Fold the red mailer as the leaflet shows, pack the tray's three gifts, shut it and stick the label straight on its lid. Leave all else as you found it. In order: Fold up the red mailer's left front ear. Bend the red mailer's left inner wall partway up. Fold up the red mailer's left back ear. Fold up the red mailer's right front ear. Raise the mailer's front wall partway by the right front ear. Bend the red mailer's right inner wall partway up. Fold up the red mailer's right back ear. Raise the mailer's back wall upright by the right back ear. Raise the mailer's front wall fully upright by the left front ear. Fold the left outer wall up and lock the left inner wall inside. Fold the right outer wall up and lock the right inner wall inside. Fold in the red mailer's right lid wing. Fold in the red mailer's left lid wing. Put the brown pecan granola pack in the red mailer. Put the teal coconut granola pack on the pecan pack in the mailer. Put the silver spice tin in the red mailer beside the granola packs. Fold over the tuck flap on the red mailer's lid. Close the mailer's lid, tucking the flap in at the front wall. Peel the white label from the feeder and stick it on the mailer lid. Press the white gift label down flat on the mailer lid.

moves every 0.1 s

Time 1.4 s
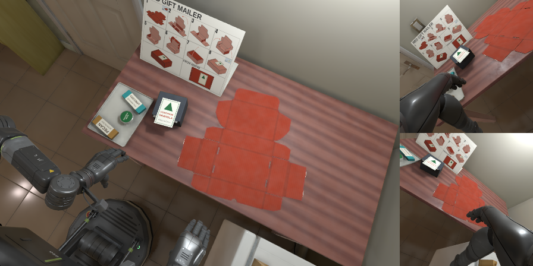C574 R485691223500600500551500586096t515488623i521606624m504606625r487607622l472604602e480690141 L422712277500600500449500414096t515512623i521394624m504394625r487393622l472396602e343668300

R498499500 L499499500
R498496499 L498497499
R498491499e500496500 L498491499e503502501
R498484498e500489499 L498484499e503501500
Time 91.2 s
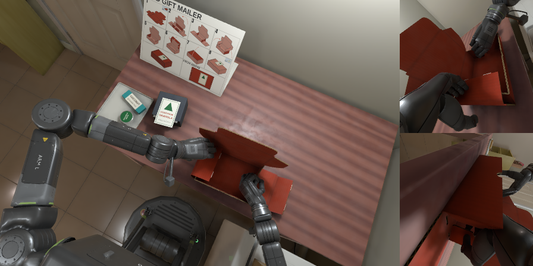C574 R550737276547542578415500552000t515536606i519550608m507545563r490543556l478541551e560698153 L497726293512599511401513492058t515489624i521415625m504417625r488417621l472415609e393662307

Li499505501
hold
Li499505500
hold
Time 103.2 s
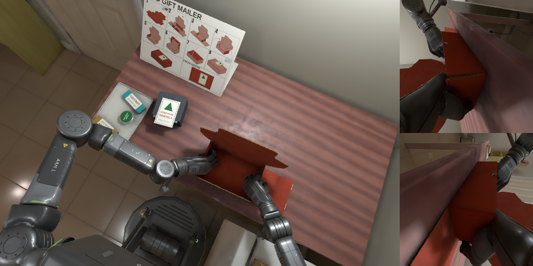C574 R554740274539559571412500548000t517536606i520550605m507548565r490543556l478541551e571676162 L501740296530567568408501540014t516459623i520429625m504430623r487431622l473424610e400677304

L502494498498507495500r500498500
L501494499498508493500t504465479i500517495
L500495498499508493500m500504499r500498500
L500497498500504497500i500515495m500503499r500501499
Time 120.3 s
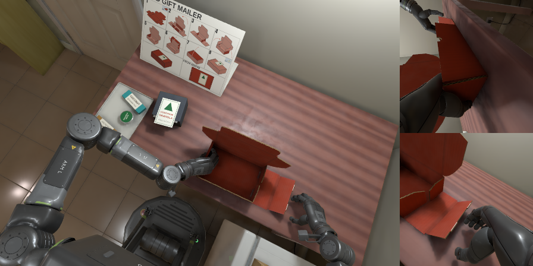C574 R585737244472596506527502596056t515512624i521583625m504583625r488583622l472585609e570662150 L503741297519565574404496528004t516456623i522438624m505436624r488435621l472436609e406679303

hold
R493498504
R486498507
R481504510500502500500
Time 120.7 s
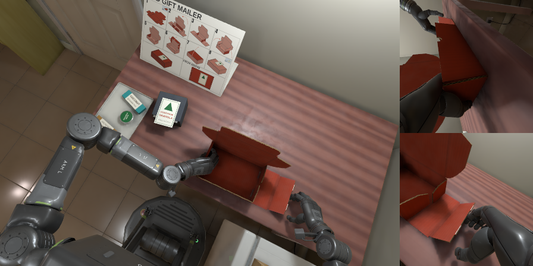C574 R582737245472596506527502596056t515512624i521583625m504583625r488583622l472585609e570662150 L503741297519565574404496528004t516456623i522438624m505436624r488435621l472436609e406679303

R478511511501503500500
R478512511502504499500
R481509509503505499500
R485505507503506499500i501499500
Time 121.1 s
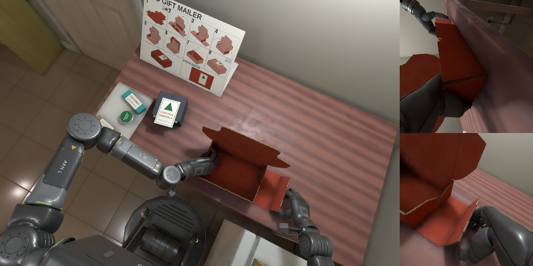C574 R573741249473596512534498594056t515512624i521583625m504583625r488583622l472585609e571663151 L503741297519565574404496528004t516456623i522438624m505436624r488435621l472436609e406679303

R489502505505507498500
R492498503507506497500
R494495502509505496500
R494494502510504496500
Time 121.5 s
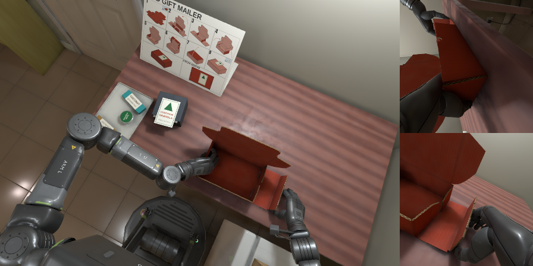C574 R571741250478595522540488591055t515512624i521582625m504583625r488583622l472585609e570662149 L503741297519565574404496528004t516456623i522438624m505436624r488435621l472436609e406679303

R493493502510504497500
R493493503509503497500
R492492503509502497500
R491489505508500497500
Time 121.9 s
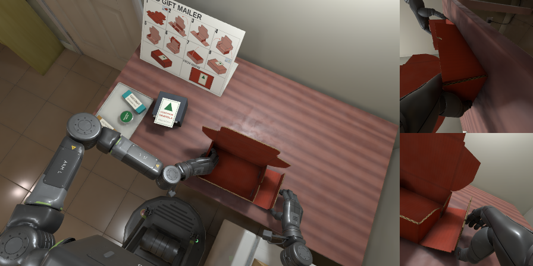C574 R568737251485592537544472585056t515512624i520583625m504583625r488583622l472585609e569661145 L503741297519565574404496528004t516456623i522438624m505436624r488435621l472436609e406679303

R489485507505497497500
R486482509504496496500
R484483509503496496500i502499500
R483485510503496497500
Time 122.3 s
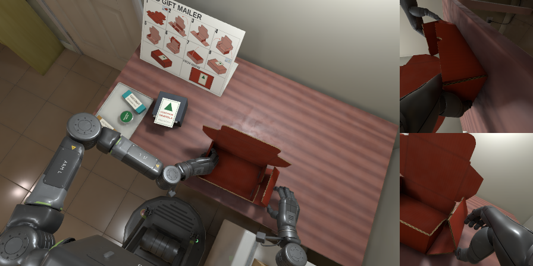C574 R564731253488590541539466585056t515512624i520583625m504583625r488583622l472585609e568660144 L503741297519565574404496528004t516456623i522438624m505436624r488435621l472436609e406679303

R482488510504495498500i502499500
R481491510503494499500
R481494510499494499500
R483497510497494500500
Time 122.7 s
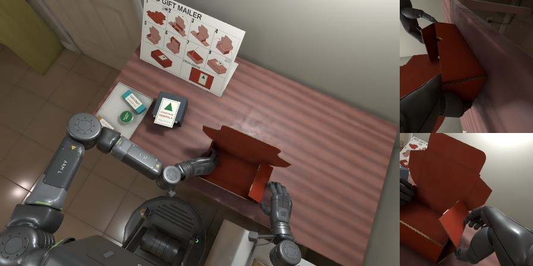C574 R555727257486589543531463587056t515512624i522583625m504583625r488583622l472585609e569661146 L503741297519565574404496528004t516456623i522438624m505436624r488435621l472436609e406679303

R486500509495492501500
R491502507495490500500i500498500
R494502506495489500500
R496501505496489500500
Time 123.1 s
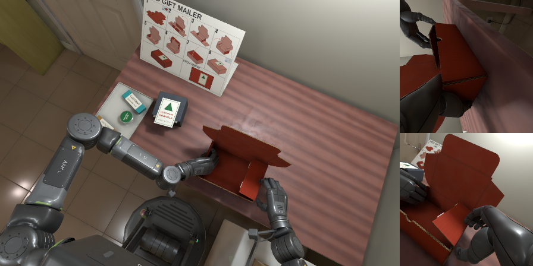C574 R552727259481592535519469593056t515512624i521584625m504582625r488583622l472585609e570662149 L503741297519565574404496528004t516456623i522438624m505436624r488435621l472436609e406679303

R497500504496489499500i500497500
R495500504497488498500i500497500
R492499505499486494500
R490499506500484492500
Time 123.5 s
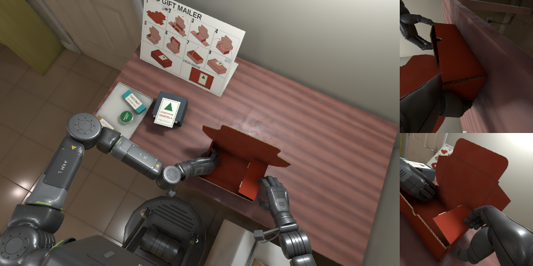C574 R552726260480593530505470595054t515512624i521582625m502580625r488583622l472585609e571662151 L503741297519565574404496528004t516456623i522438624m505436624r488435621l472436609e406678303

R489499506499482491500i500497501m502503501
R487500507498480491500m503505501
R485502507495480491500
R483504508494479490500i500499500m504509502
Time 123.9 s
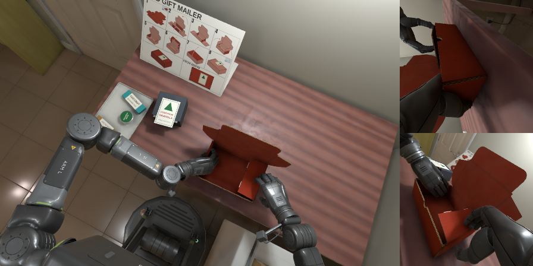C574 R549726262487597523474475593053t515512624i521580626m503581624r487583622l472585609e572663155 L503741297519565574404496528004t516456623i522438624m505436624r488435621l472436609e405678303

R487506508494479489500i500501500m504508502
R495507506494480489500i500502499
R498507505495481490500
R499507505496481490500m501500500
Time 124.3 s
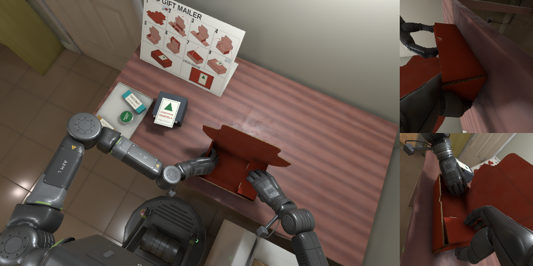C574 R547728264496599514449486585057t515512624i521581625m506586626r488583622l472585609e573665164 L503741297519565574404496528004t516456623i522438624m505436625r488435621l472436609e406679303

R500508505497481490500i500501500m500499500
R500508504498485492500m500498500
R500505503499492496500m499497500
hold
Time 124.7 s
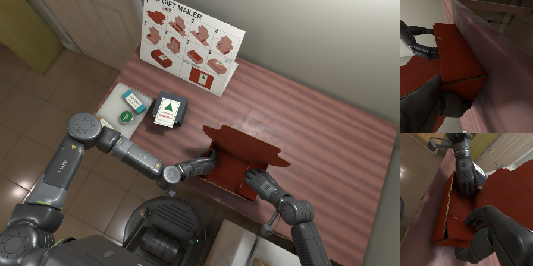C574 R547731265504599512431494573056t515512624i521582625m505584625r488583622l472585609e574667169 L503741297519565574404496528004t516456623i522438624m505436625r488435621l472436609e406679303

Rm499498500
Rm499498500
hold
hold
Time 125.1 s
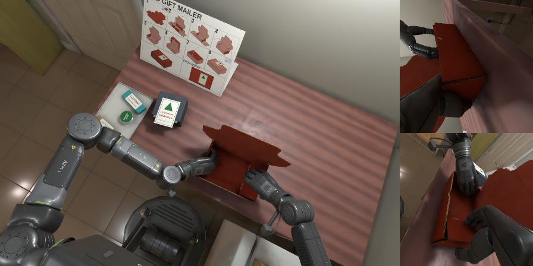C574 R547731265504599512432494573055t515512624i521582625m504582625r488583622l472585609e574667169 L503741297519565574404496528004t516456623i522438624m505436625r488435621l472436609e406679303

hold
R498497503497505494500
R496494506495510489500m499499500
R495491507495512486500
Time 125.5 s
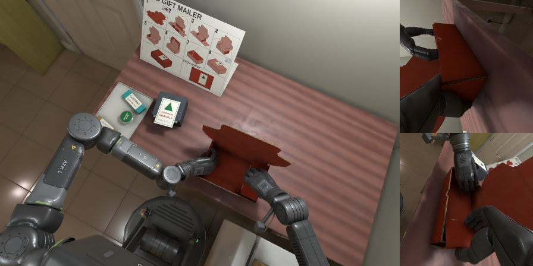C574 R547729265515599506438504578056t515510624i521582625m504582625r488583622l472585609e574666171 L503741297519565574404496528004t516456623i522438624m505436625r488435621l472436609e406679303

R495492505495512485500
R494495504495512486500e501495517
R493499505496511487500m500500501e500498521
R494501505498509490500t501502500e499500519
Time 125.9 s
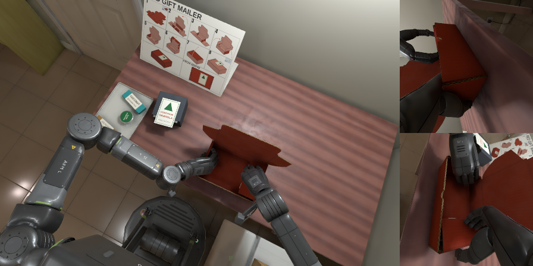C574 R545728267534594497454520586057t513509624i521582625m504581626r488583622l472585609e574664178 L503741297519565574404496528004t516456623i522438624m505436625r488435621l472436609e406678303

R495503504499506494500t502502500
R495504503500503497500t503504500m500501500
R496504502
R500500500497497499500t505507500
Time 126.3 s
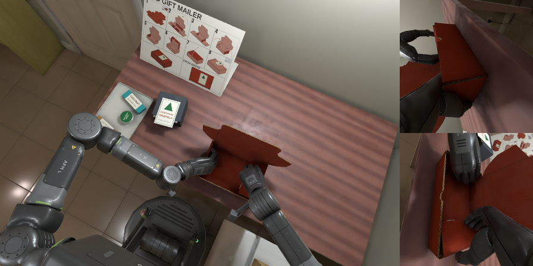C574 R545728267538592496458522588060t511507624i521582625m503582626r488583622l472585609e574665182 L503741297519565574404496528004t516456623i522438624m505436625r488435621l472436609e406678303

R505496498495493499500t505505501i500499500m501499500r500498500l500499500
R509498497496489502500t503508500i500497500m501497499r500493500l500493500
R512503496499487505500t501510500i500495500m500495499
R510508498501485508500t500507500i500496500
